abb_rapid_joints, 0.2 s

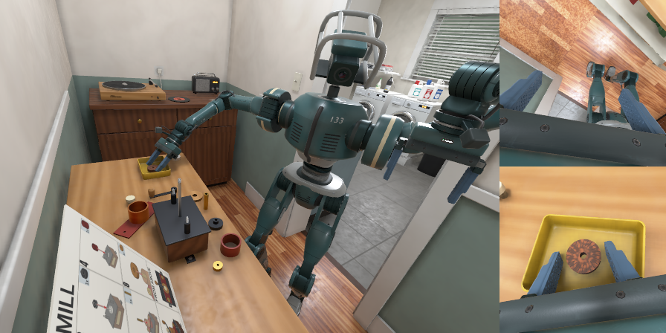R joints 108 109 -128 107 -114 25 15, 409 -549 21, 73 -6 -68, -8 -100 1, 61. L joints -11 127 34 108 131 -95 35, 357 312 316, 0 0 -100, 0 -100 0, 110. Torso joints 373. Base. Camera 913 220 529, -76 -45 -47, -56 82 13
T_ROB_R: MoveAbsJ [107.8,108.7,-127.9,107.0,-113.9,25.4,14.8], vmax, fine, tool0;
T_ROB_R: g_MoveTo 60.8;
T_ROB_L: MoveAbsJ [-11.1,127.0,34.1,108.2,130.6,-94.7,34.9], vmax, fine, tool0;
T_ROB_L: g_MoveTo 110.0;
Set_torso [373.0];
Set_base [0.0,0.0,0.0];

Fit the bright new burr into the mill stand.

T_ROB_R: MoveAbsJ [107.0,110.2,-122.5,108.9,-110.6,29.7,12.0], vmax, fine, tool0;
Set_base [-0.1,-0.1,0.0];
